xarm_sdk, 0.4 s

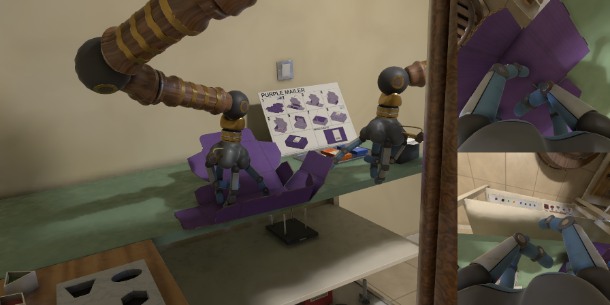R 467 -266 901, 8 12 -99, 54 83 15, 86, tips 0 34 122, 27 0 179, 0 139 161, -27 0 179. L 613 178 878, 2 21 -98, 6 98 21, 85, tips 0 -35 122, 28 0 179, 0 -139 161, -28 0 179. Base. Camera -370 563 1299, 89 -38 -25, -41 -91 -9
right.set_servo_cartesian([467.1, -265.7, 900.6, 171.5, 0.0, 147.2])
right.set_gripper_position(372)
right.move_thumb(0.0, 34.0, 121.6)
right.move_index(27.4, 0.0, 179.0)
right.move_middle(0.2, 139.2, 161.4)
right.move_ring(-27.4, 0.0, 179.0)
left.set_servo_cartesian([613.5, 178.2, 878.4, 167.8, 0.2, 176.6])
left.set_gripper_position(370)
left.move_thumb(0.0, -34.8, 121.7)
left.move_index(27.5, 0.0, 178.9)
left.move_middle(0.3, -139.4, 160.8)
left.move_ring(-27.6, 0.0, 178.9)
base.move(0.0, 0.0, 0.0)

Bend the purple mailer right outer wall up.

right.set_servo_cartesian([488.2, -218.9, 947.0, 177.7, -0.1, 154.6])
right.set_gripper_position(369)
right.move_thumb(0.0, 33.5, 120.9)
right.move_index(27.1, 0.0, 178.6)
right.move_middle(-0.5, 138.0, 161.8)
right.move_ring(-27.1, 0.0, 178.6)
left.set_servo_cartesian([612.7, 181.3, 873.5, 164.6, 0.1, 176.6])
left.set_gripper_position(305)
left.move_thumb(0.0, -34.7, 121.8)
left.move_index(27.7, 0.0, 178.7)
left.move_middle(0.9, -134.1, 164.9)
left.move_ring(-27.7, 0.0, 178.7)
